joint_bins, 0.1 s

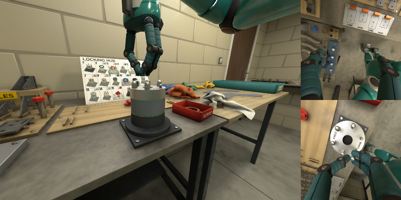R joints 95 76 -48 124 107 -103 -122, 388 -210 1029, 1 0 -100, -97 -26 -1, 1, tips 0 -9 145, 12 9 147, -12 9 147. L joints 27 135 19 85 -44 113 -72, 339 403 1263, 0 0 -100, 0 -100 0, 126, tips 0 75 145, 12 -74 147, -12 -74 147. Torso joints 434. Base. Head -40 15. Camera 175 -60 1019, 74 -62 -26, -64 -77 0

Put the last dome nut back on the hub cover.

123 139 128 132 129 133 105 0 128 128 128 128 128 128 128 128 128 128 128 128 128 128 128 128 255 128 128 128 128 128 128 128 128 128 128 128 128 128 128 128
